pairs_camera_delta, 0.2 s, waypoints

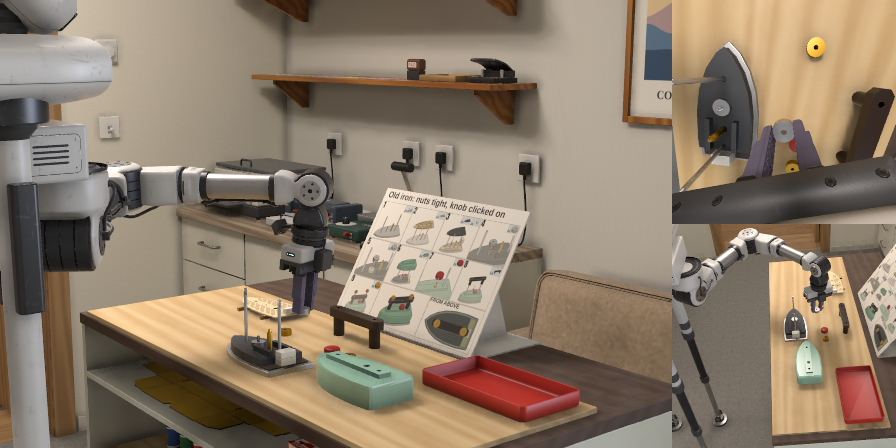R -61 151 1947, -9 97 21, 54 -13 83, 23. Base. Camera 580, 0 -99 -17

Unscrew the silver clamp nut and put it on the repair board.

position x=+20 y=+34 z=+19 rotation rx=+0.3 ry=+14.8 rz=+2.2 grip=-8 | base forward=+0 left=+0 turn_left=+0.0
